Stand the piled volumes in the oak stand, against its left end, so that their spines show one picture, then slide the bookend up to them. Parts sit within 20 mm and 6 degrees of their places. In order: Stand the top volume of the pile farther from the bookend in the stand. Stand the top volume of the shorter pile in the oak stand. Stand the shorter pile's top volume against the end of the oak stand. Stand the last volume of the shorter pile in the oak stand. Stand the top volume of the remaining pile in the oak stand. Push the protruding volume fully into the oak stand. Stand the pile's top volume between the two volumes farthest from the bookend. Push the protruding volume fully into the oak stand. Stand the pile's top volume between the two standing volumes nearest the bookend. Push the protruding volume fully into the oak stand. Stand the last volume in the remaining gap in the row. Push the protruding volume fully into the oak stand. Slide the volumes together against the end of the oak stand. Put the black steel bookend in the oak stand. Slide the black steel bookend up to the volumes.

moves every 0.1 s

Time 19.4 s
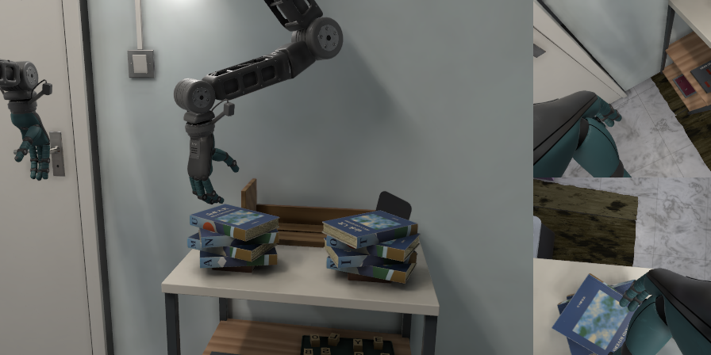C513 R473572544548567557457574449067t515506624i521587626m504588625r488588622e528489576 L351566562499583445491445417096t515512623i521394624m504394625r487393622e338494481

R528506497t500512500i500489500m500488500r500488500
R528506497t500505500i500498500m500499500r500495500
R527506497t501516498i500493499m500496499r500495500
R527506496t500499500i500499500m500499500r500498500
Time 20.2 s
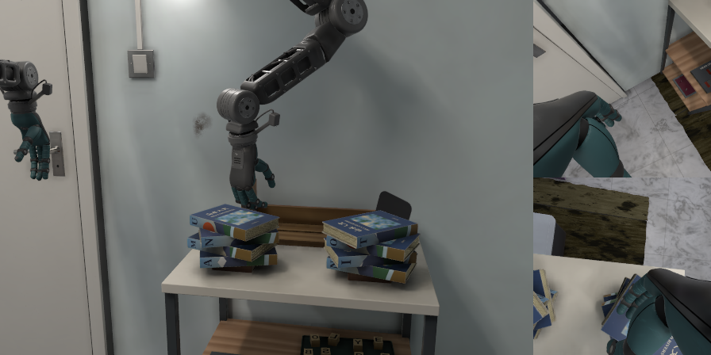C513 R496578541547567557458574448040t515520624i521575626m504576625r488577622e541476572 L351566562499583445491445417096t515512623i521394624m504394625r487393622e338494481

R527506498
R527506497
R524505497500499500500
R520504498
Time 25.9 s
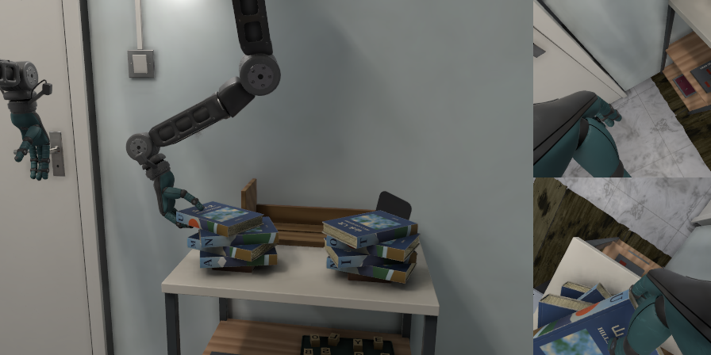C513 R450597564591537480464593508030t515525624i521569625m504569625r488569622e491508570 L351566562499583445491445417096t515512623i521394624m504394625r487393622e338494481

Rt500504500m500496500r500499500
Rt500499500m500496500
R500499500t500506498i500495499m500499499r500497499
R500495500t502519494i500487497m500496498r500496499
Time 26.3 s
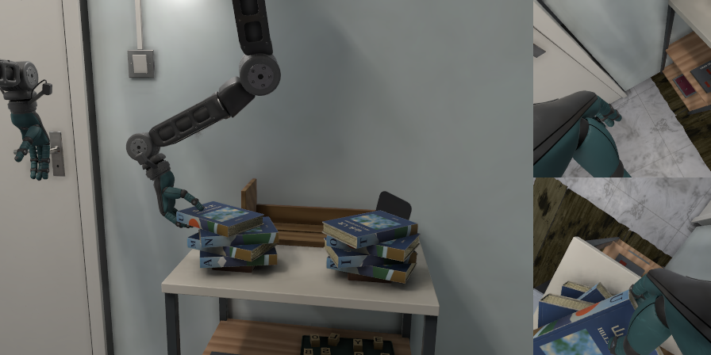C513 R450597564591537480464593508026t515527624i521569625m504568625r487568622e491508570 L351566562499583445491445417096t515512623i521394624m504394625r487393622e338494481

R500490500t503531489i499481495m500492497r500494498
R500486500500500499500t503532487i499482494m500490496r501493498
R501484500i499482494m500490496e507497505
R502483500500500500500t503531487i500481494m501489496
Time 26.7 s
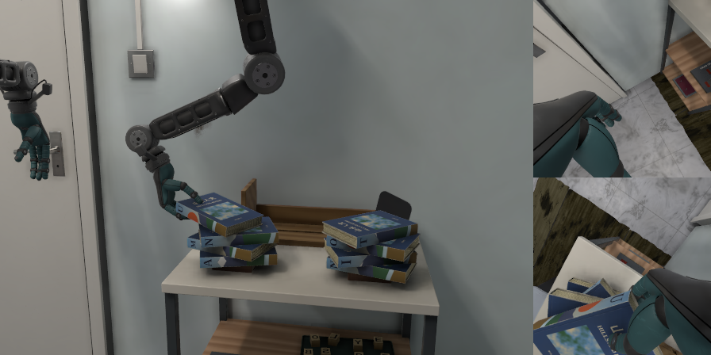C513 R450591564591536480464593508022t516530624i520566624m504566624r488565621e494508571 L351566562499583445491445417096t515512623i521394624m504394625r487393622e338494481

R504483500500500501500m501490497r500496499
R505483499500500501500t501532486i500481494
R505483499
R504486499500500500500
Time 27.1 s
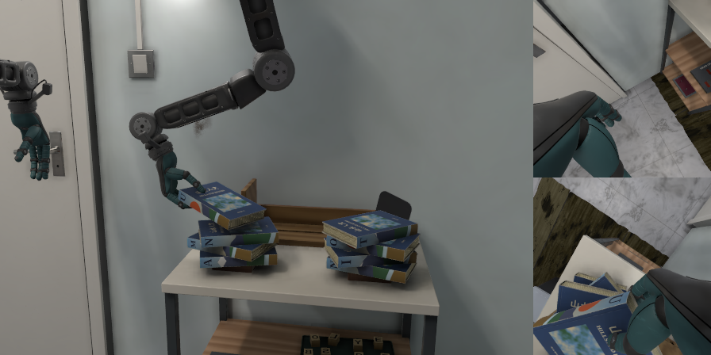C513 R452585563590539480462592508021t517529624i521565624m504565624r488564621e500506572 L351566562499583445491445417096t515512623i521394624m504394625r487393622e338494481

R503490499500500500500
R501495500
R501498500
Rt500533486m500492498
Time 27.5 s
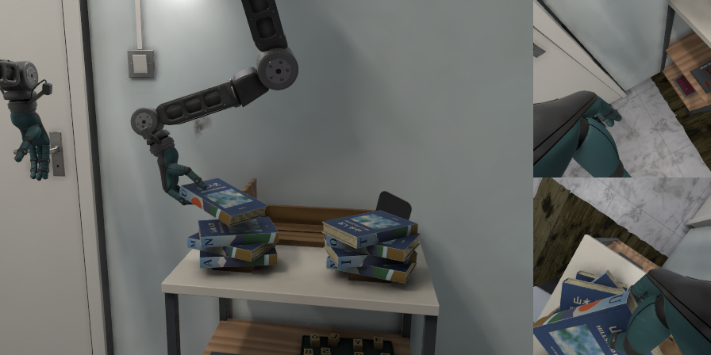C513 R453582563590539480462592509021t517529624i521565624m504565624r488564621e502505572 L351566562499583445491445417096t515512623i521394624m504394625r487393622e338494481

hold
R500499500500500500500
R502495499501500502500
R506489497502500506500
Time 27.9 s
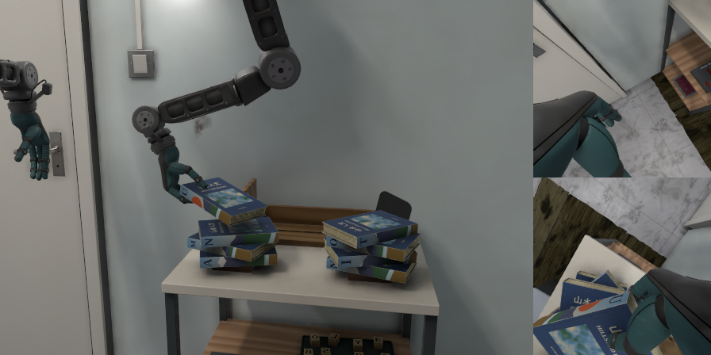C513 R453581563589542480459591510021t517529624i521566624m504565624r488564621e504505572 L351566562499583445491445417096t515512623i521394624m504394625r487393622e338494481

R512481494504499512500t499533485
R517475492506498517500
R524469489508498521500
R529466486509497524500
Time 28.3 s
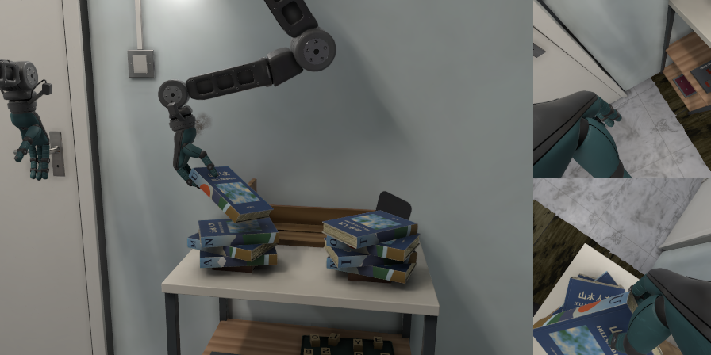C513 R461571559573567488435574517021t516529624i521566624m504565624r487565621e524494570 L351566562499583445491445417096t515512623i521394624m504394625r487393622e338494481

R534464485509497525500
R535466487510497525500
R535470491512495524500
R535474495514494521500
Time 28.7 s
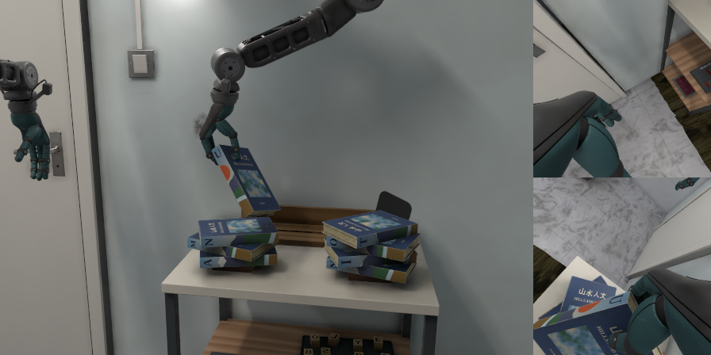C513 R475558555544590505412542522021t516529624i521566624m504565624r487565621e550462565 L351566562500583445491445417096t515512623i521394624m504394625r487393622e338494481

R532482500515493517500
R527489504515493513500
R525494505516493511500
R525496507517493511500
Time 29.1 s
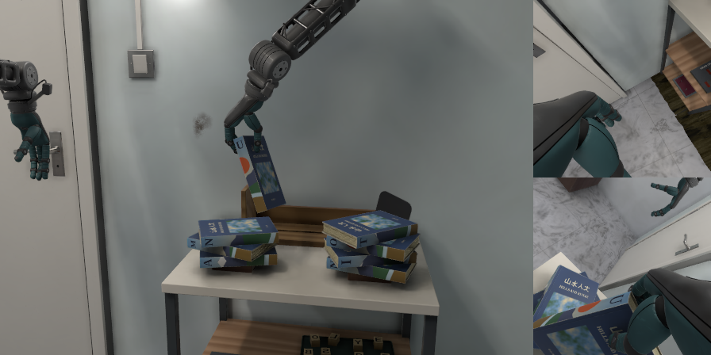C513 R484554558526593527404521520021t516529624i521566625m504565625r487565621e556440564 L351566562499583445491445417096t515512623i521394624m504394625r487393622e338494481

R526497508517493511500t499533485m501490496
R525498509517493511500
R524498509517493510500
R519499507514494509500
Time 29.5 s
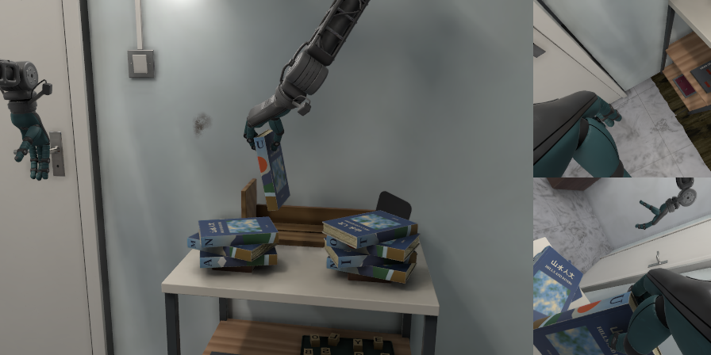C513 R495553562507586551401501513021t516529624i521565624m505565624r487565621e557434564 L351566562499583445491445417096t515512623i521394624m504394625r487393622e338494481

R514499505510496507500
R507500503506498504500
hold
R500499500
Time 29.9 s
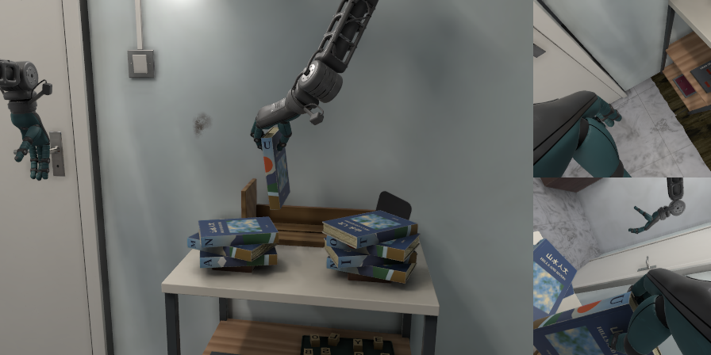C513 R498553563499581559401493509021t515529624i521565624m505565624r487566621e557435564 L351566562499583445491445417096t515512623i521394624m504394625r487393622e338494481

hold
hold
hold
R500500501500499501500
R500500501499499502500
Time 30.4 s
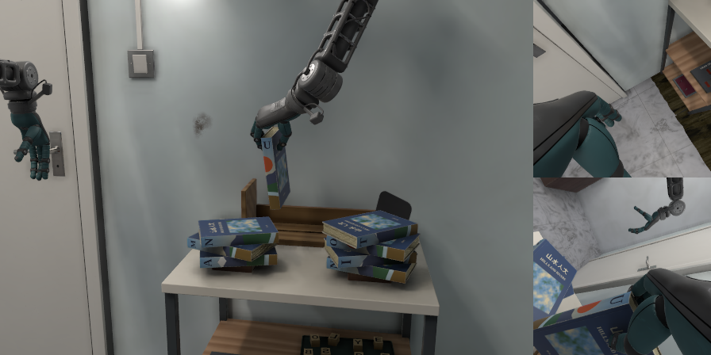C513 R498553564499581559401492508021t515529624i521565624m505565624r487566621e557435564 L351566562499583445491445417096t515512623i521394624m504394625r487393622e338494481

R501501501498498503500
R501502501498498504500
R501502502497498504500
R500501502497498504500
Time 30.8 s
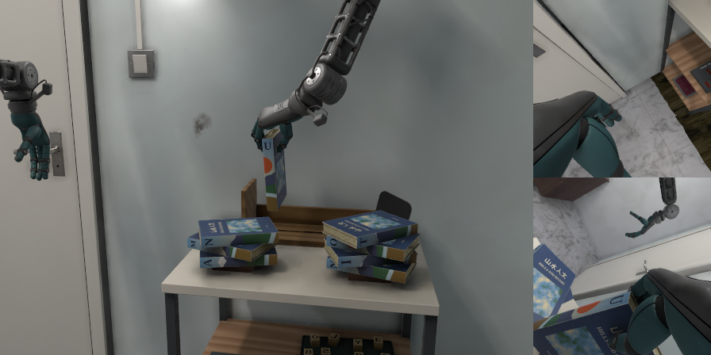C513 R498554564493583555401487506021t515529624i521565624m505565624r487566621e557435564 L351566562499583445491445417096t515512623i521394624m504394625r487393622e338494481

R501502504497498504500
R503503510498499504500
R504505520499500503500
R506508529500500502500
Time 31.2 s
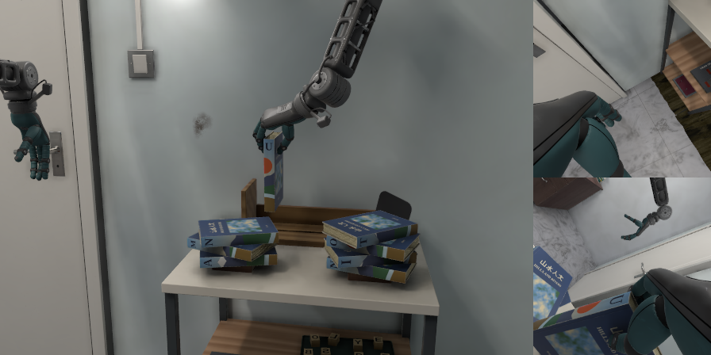C513 R499556568487584552402482505021t515529624i521565624m505565624r487566621e557435565 L351566562499583445491445417096t515512623i521394624m504394625r487393622e338494481

R507511537
R507515539500500500500
R507520538
R507526534
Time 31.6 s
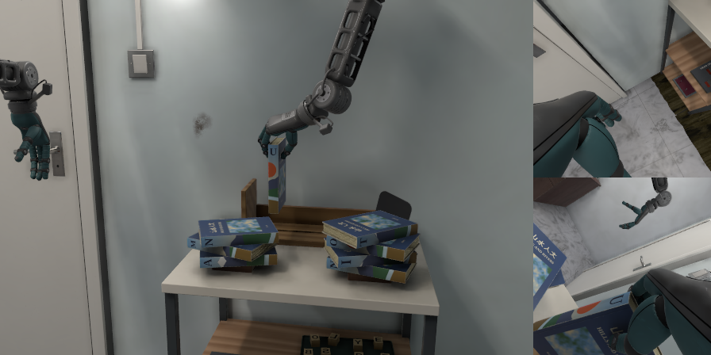C513 R501563584486584552402481504021t515529624i521565624m505565624r487566621e556439566 L351566562499583445491445417096t515512623i521394624m504394625r487393622e338494481

R506531532
R505532529
R505531527
R505527521
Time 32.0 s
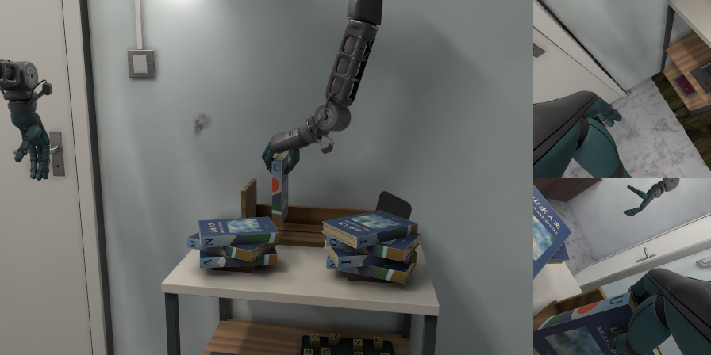C513 R504576597486584552402481504021t515529624i521565624m505565624r487566621e554452566 L351566562499583445491445417096t515512623i521394624m504394625r487393622e338494481

R504522514
R502515506
R501508502t500532487i499484495m500491497r501496499
R500504500t499516495i499492498m500496499r500498500
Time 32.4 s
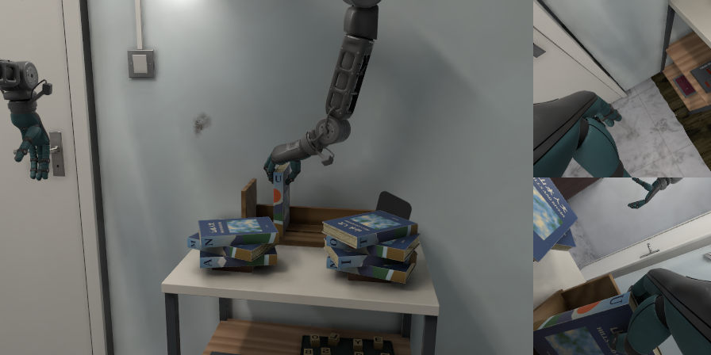C513 R504584601486584552402481504021t515529624i521565624m505565625r488566621e551459566 L351566562499583445491445417096t515512623i521394624m504394625r487393622e338494481

R500501500t500499500i500501500m500501500r500501500
Rt500498500i500502500m500502500r500502500
Rt500496500i501504500m500504500r500504500
Rt499493499i500507500m500507500r500506500
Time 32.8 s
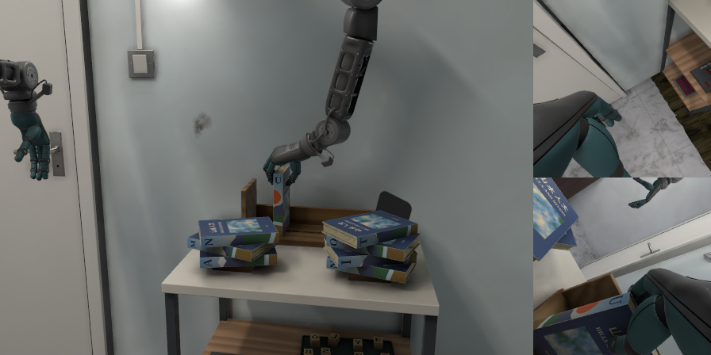C513 R504584601486584552402481504026t516526624i521567625m505567625r488567622e551459566 L351566562499583445491445417096t515512623i521394624m504394625r487393622e338494481

Rt499494500m500504500
Rt500497500i500502500
Rt500498500i500501500m500502500r500503500
R500497497
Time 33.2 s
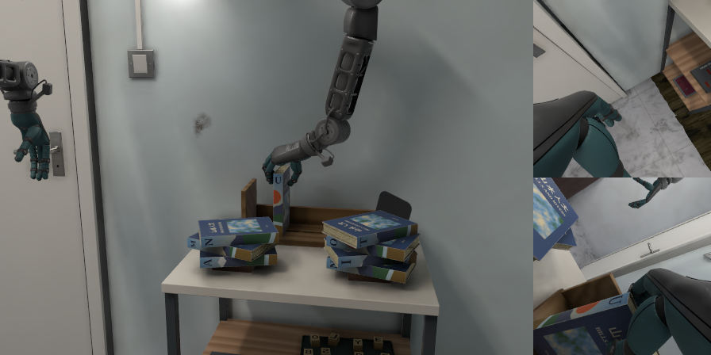C513 R504584601486584552402481504037t515520624i521573625m504572625r488573622e551459566 L351566562499583445491445417096t515512623i521394624m504394625r487393622e338494481

R499493491t500499500
R497487484
R495481477i500501500
R496481477
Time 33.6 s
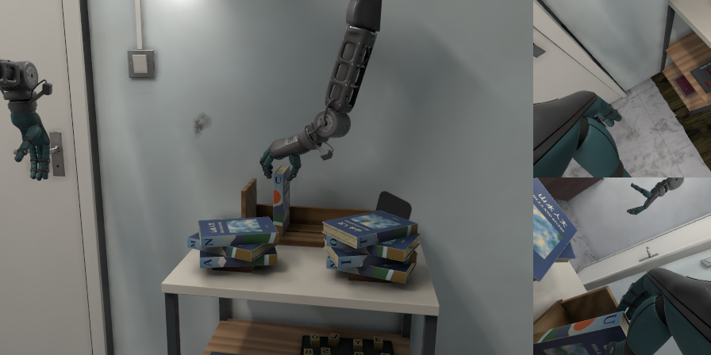C513 R503578593486584552402481504040t515519624i521574625m504574625r487575622e553454565 L351566562499583445491445417096t515512623i521394624m504394625r487393622e338494481

R497486482
R497492490
R499497495
hold
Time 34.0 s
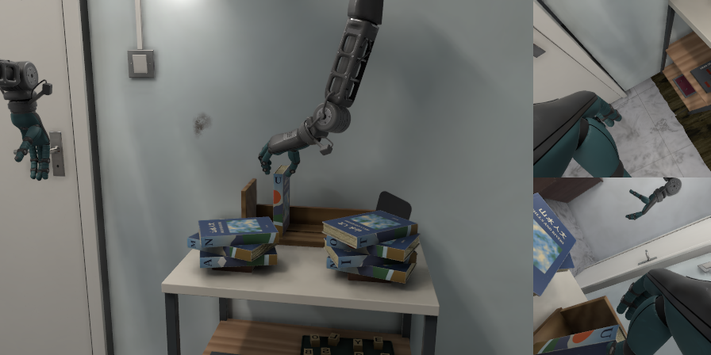C513 R502575590486584552402481504040t515519624i521574625m504574625r487575622e554450565 L351566562499583445491445417096t515512623i521394624m504394625r487393622e338494481

hold
Rt500499500i500502500m500502500r500502500
R500501499500498498500
R501502498501495495500r500501500
R503503496502491491500
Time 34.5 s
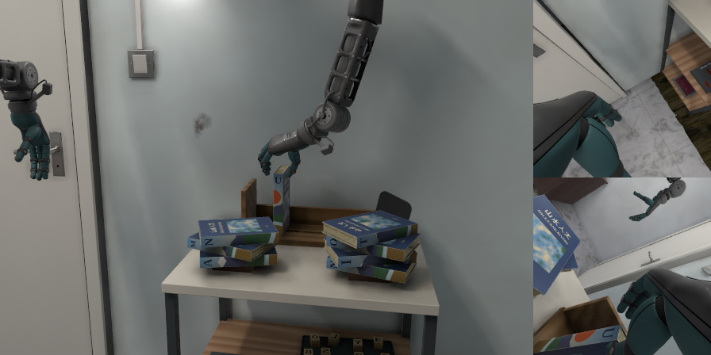C513 R503575589487584552401484501043t515518624i521576625m504576625r487576622e554450565 L351566562499583445491445417096t515512623i521394624m504394625r487393622e338494481

R504505493503487487500
R504506490503483484500
R504507489504481482500
R505507489504481480500
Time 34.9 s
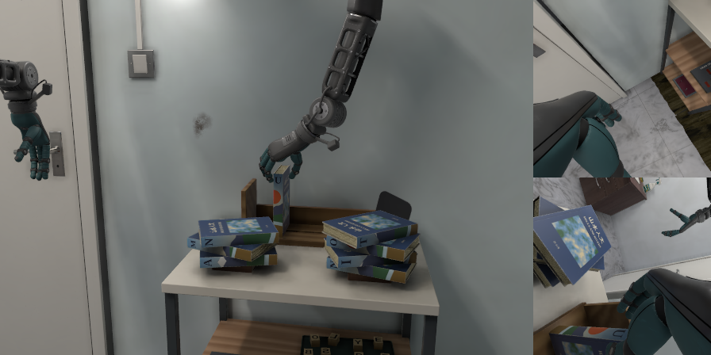C513 R505578585494583555403508478043t515518624i521576625m504576625r487576622e555447565 L351566562499583445491445417096t515512623i521394624m504394625r487393622e338494481

R505507489504481481500
R504506491503484484500
R503505493503488488500
R502504493502490490500
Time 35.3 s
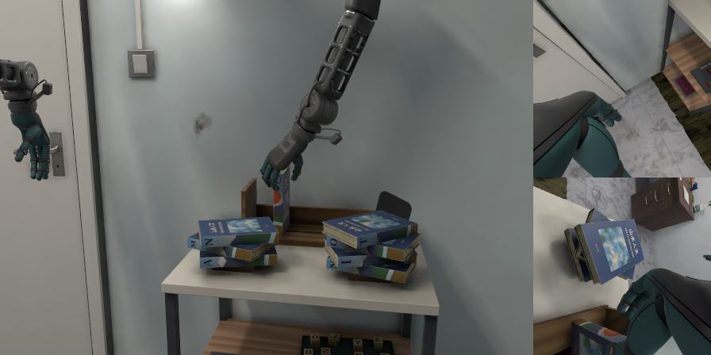C513 R507580582501581559415532458043t515518624i521576625m504576625r487576622e555447565 L351566562499583445491445417096t515512623i521394624m504394625r487393622e338494481

R502504494502490490500
R502504495502490490500
R502503495502491491500
R502503495502491492500
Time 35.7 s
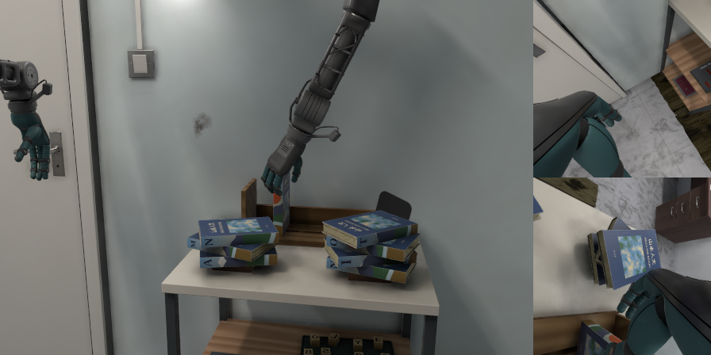C513 R508582579504579561427544448043t515518624i521576625m504576625r487576622e555448564 L351566562499583445491445417096t515512623i521394624m504394625r487393622e338494481

R503504495502491491500
R503505494503489489500
R504505492503486487500
R505506490503484484500
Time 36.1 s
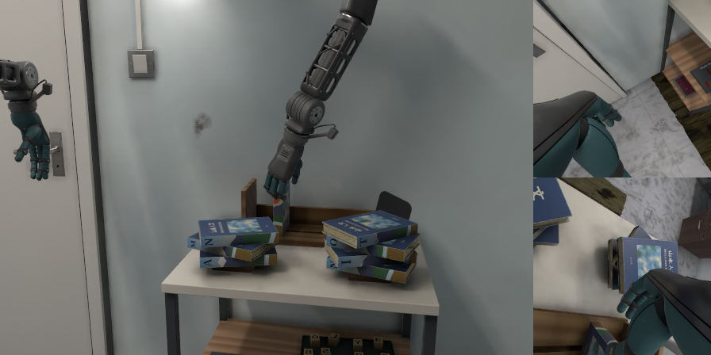C513 R509584577506575565444557439043t515518624i521576625m504576625r487576622e554450565 L351566562499583445491445417096t515512623i521394624m504394625r487393622e338494481

R506507489504483482500
R505508489504482481500
R505508490504483482500
R505506491503485485500
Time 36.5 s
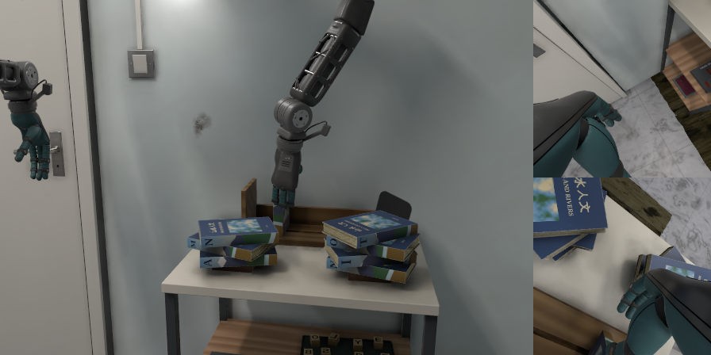C513 R511586573508570571474570433043t515518624i521576625m504576625r487576622e552456566 L351566562499583445491445417096t515512623i521394624m504394625r487393622e338494481

R503504493502489490500
R502502496501494494500
R501501499501497497500
hold
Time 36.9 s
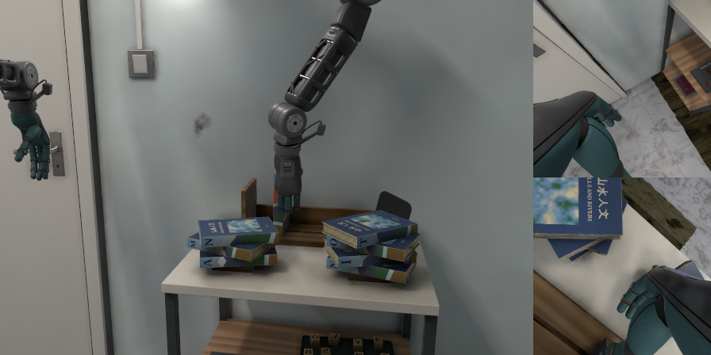C513 R513588571507567574494574433043t515518624i521576625m504576625r487576622e551460565 L351566562499583445491445417096t515512623i521394624m504394625r487393622e338494481

R500500500
hold
R500501500
R500506500
R499512500
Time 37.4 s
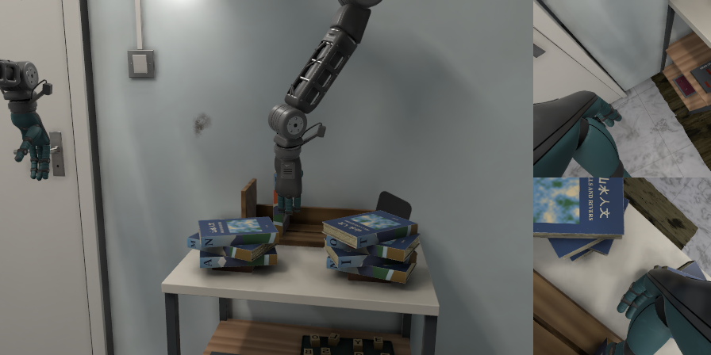C513 R513589571507567574494574433043t515518624i521576625m504576625r487576622e551461565 L351566562499583445491445417096t515512623i521394624m504394625r487393622e338494481

R497518499
R495521498
R491517497
R488510497
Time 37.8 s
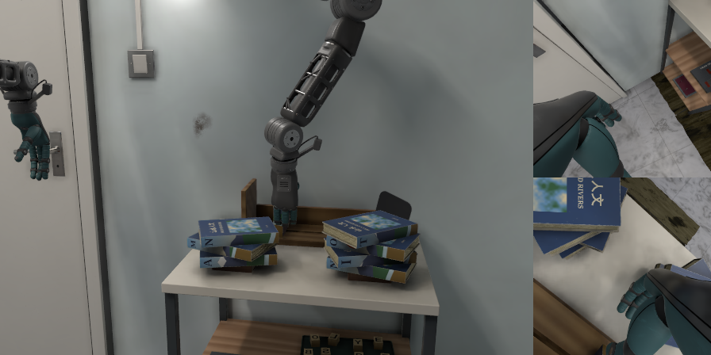C513 R510597570507567574494574434043t515518624i521576625m504576625r487576622e548468565 L351566562499583445491445417096t515512623i521394624m504394625r487393622e338494481

R487503496
R487499495
R487498494
R488497495
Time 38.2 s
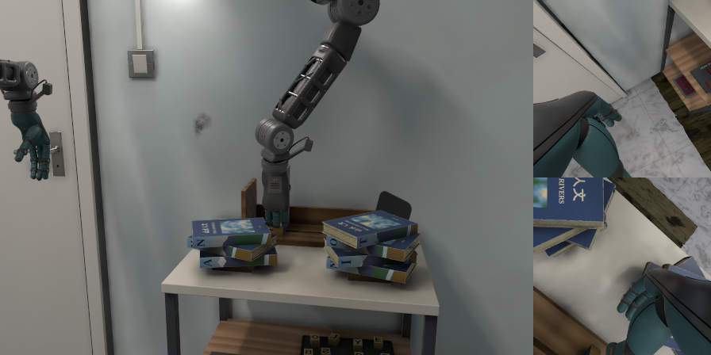C513 R505597568506567574494574433043t515518624i521576625m504576625r488576622e546471564 L351566562499583445491445417096t515512623i521394624m504394625r487393622e338494481

R491494496
R493489496500501500500
R490485494501504499500r500501500
R482485489502508498500
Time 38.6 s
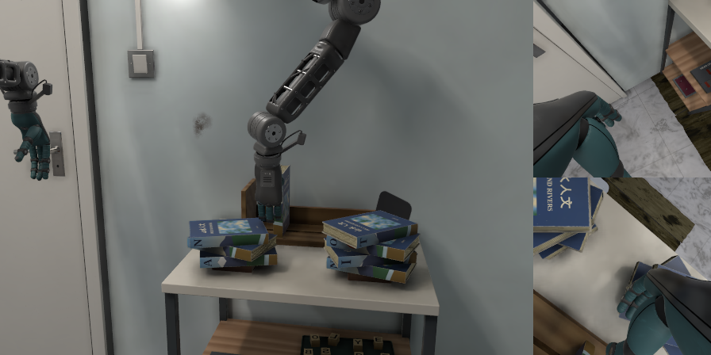C513 R501592566509566574493575434043t515518624i521576625m504576625r488576622e546470564 L351566562499583445491445417096t515512623i521394624m504394625r487393622e338494481

R467489480504512498500
R455494472505516498500
R448498468506519497500
R446500467506520496500
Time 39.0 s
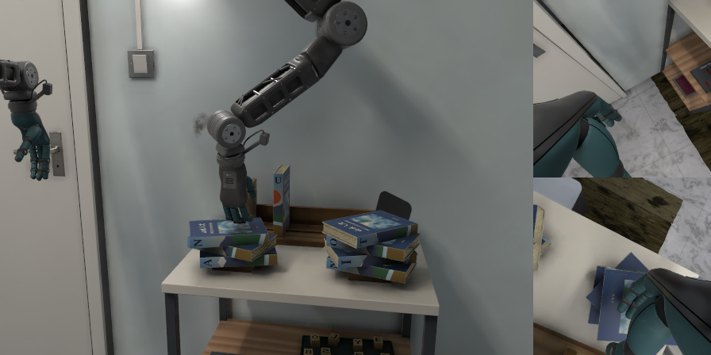C513 R482589554531560574480580444043t515518624i521576625m504576625r488577622e538483557 L351566562499583445491445417096t515512623i521394624m504394625r487393622e338494481

R445500467506519496500
R445499467506519497500
R445500467506520497500
R446502468506519497500e442529469
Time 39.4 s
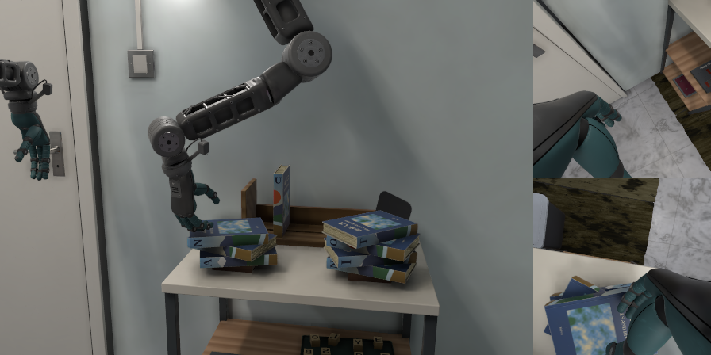C513 R459589539554551566469586459043t515518624i521576625m504576625r488577622e518500543 L351566562499583445491445417096t515512623i521394624m504394625r487393622e338494481

R450508470505518497500e441523473
R457513475504515498500
R469514481503511499500
R481511489502507499500
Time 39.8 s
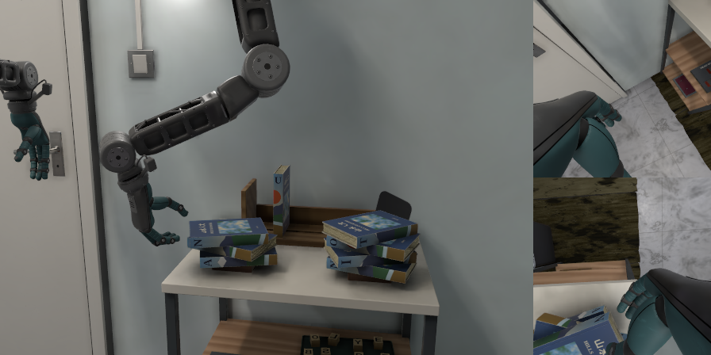C513 R443593529568545557465589471043t515518624i521576625m504576625r488577622e495508533 L351566562499583445491445417096t515512623i521394624m504394625r487393622e338494481

R492507495
hold
hold
hold
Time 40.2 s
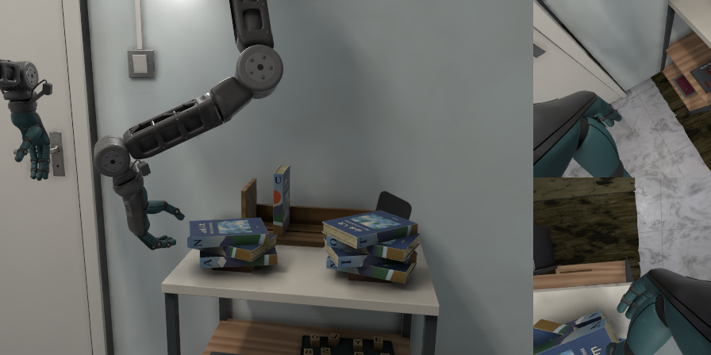C513 R442594528569545556465589471043t515518624i521576625m504576625r488577622e491508531 L351566562499583445491445417096t515512623i521394624m504394625r487393622e338494481

R503509505502501498500
R506518509503502496500
R509522514504502495500
R514521517504502496500
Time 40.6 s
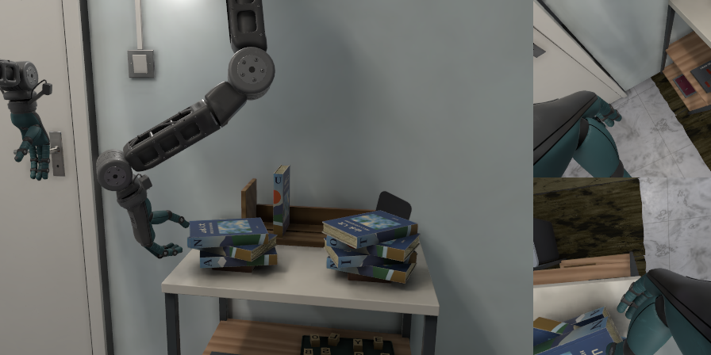C513 R445601533573538556470592477043t515518624i521576625m504576625r488577622e487509532 L351566562499583445491445417096t515512623i521394624m504394625r487393622e338494481

R519513518502502497500
R521505517t500504500i500496500m500496500r500495500
R519501515500500500500
R516500512t500504500m500496500r500495500
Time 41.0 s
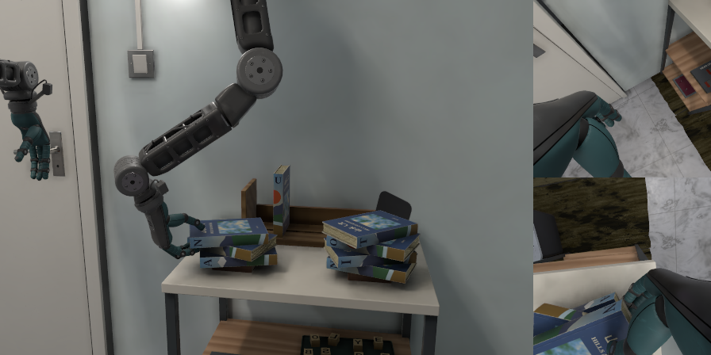C513 R454604540575536556471593478036t515521624i521573625m504572625r488573622e492509536 L351566562499583445491445417096t515512623i521394624m504394625r487393622e338494481

R510500508t500504500i500497500m500496500r500495500
R505500504i500497500m500496500r500495500
Rt500503500m500496500r500495500
R501500500t500503500i500497500m500496500r500495500
R501500500t500504500i500497500m500495500r500500499
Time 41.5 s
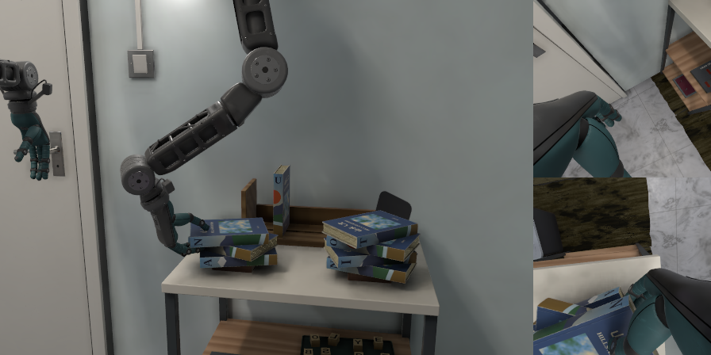C513 R456604541574537556471593478029t515525624i521570625m504568625r487569622e495509537 L351566562499583445491445417096t515512623i521394624m504394625r487393622e338494481

R501499500t500504500m500501500
R500497500t500499500i500497501
R499493500t500506499i499498500m500497499r500499500
R499489500t502518494i499491497m500491497r500498500
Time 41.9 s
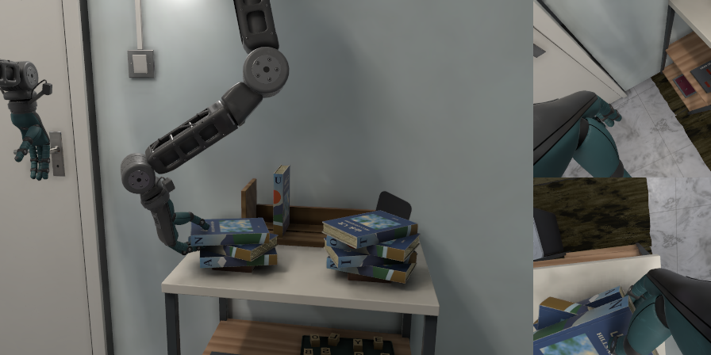C513 R456602541574536556471593478027t515526624i521568626m504568625r487570621e495508537 L351566562499583445491445417096t515512623i521394624m504394625r487393622e338494481

R500486500t503531488i499484494m500488496r500496499
R502485501t504532487i500482494m500488496r501495499
R503485501500500501500t503531487
R504485502499500501500i499482494
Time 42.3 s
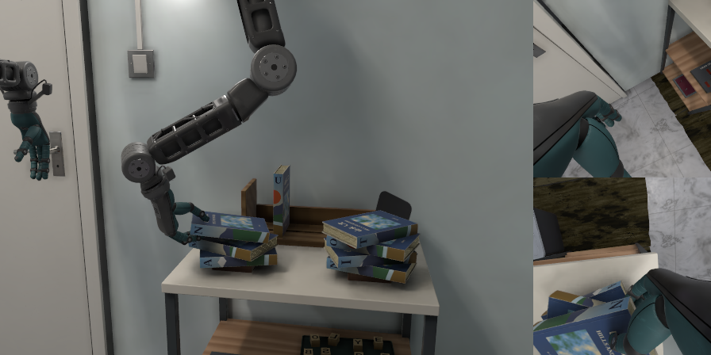C513 R456596542574537556470593478021t517530624i522566625m504566625r488566621e500507537 L351566562499583445491445417096t515512623i521394624m504394625r487393622e338494481

R504485503499500501500t502532486r500497499
R503487503
R502491503
R501495501
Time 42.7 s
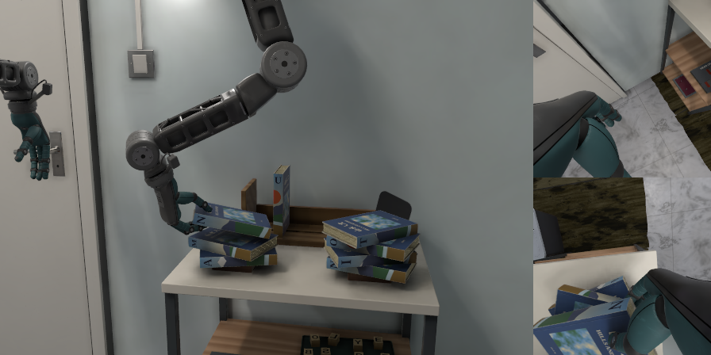C513 R458591543573539555469592476021t517530624i520566624m504565625r488565620e505506538 L351566562499583445491445417096t515512623i521394624m504394625r487393622e338494481

hold
Rt500532486r500498500
hold
R500499501
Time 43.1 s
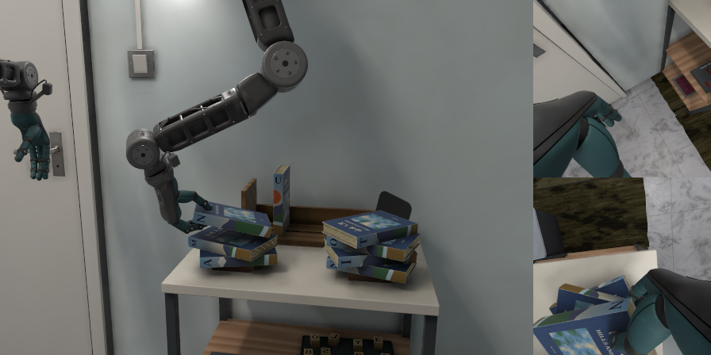C513 R458591543574539555469592477021t516530624i520566624m504565625r488565621e505505538 L351566562499583445491445417096t515512623i521394624m504394625r487393622e338494481

R502496502499500502500
R504492503498501506500
R509485506496502511500
R513479508494503516500
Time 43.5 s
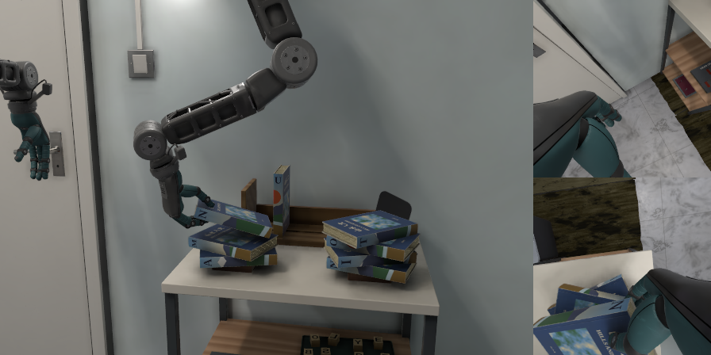C513 R459588544570548553460588474021t516530624i520566624m504565625r488565621e513502539 L351566562499583445491445417096t515512623i521394624m504394625r487393622e338494481

R518475511493504521500
R522472513492504524500
R526469514491504524500t499532486r500497499
R530468513492505524500
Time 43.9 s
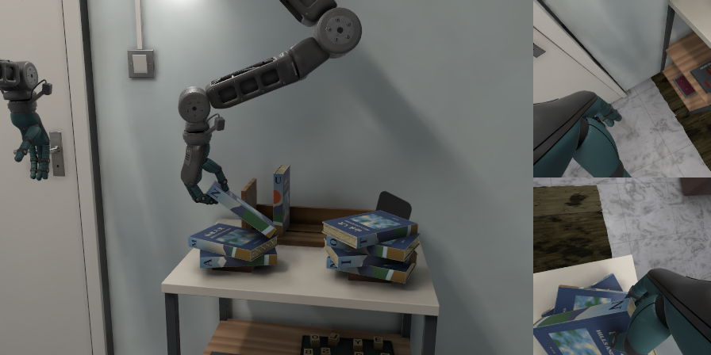C513 R468577549552575541432565467021t516530624i520566624m504565625r488565621e538484548 L351566562499583445491445417096t515512623i521394624m504394625r487393622e338494481

R535468511496505523500
R540469508499505520500
R540474505502505516500
R537479503505505512500
